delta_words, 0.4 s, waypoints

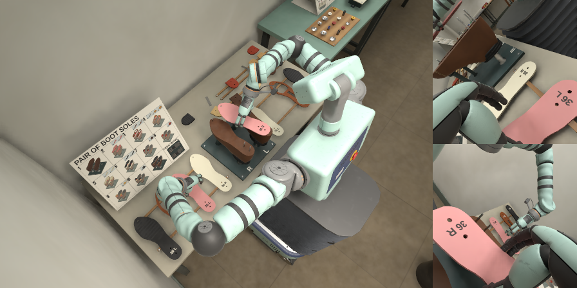R 108 926 608, 1 100 0, -54 1 -84, 53, tips 13 5 105, 18 69 105, 3 73 105. L -100 1091 376, 0 100 0, -67 0 -74, 65, tips 13 0 105, 18 -78 105, 4 -79 105. Base. Camera 1158, 0 88 47, 100 1 0

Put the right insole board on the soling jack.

R left 48 down 8 near 44 cw 8 tipleft 1 close 15t501516499i499491499m500494499 L right 0 open 1t500500500i500500500m500500500 B500500500
